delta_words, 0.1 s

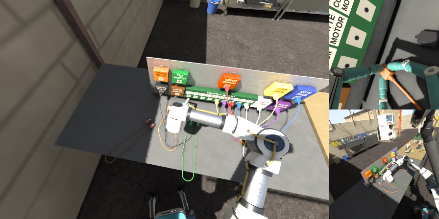R 157 711 420, 38 57 73, -27 82 -50, 12, tips 0 -8 199, 13 6 199, -14 6 199. Base. Camera 725, 0 89 46, 100 0 0

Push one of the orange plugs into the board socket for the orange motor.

R left 1 up 1 near 1 tipaway 0 close 5t500516493i477489491m523489491 B500500500
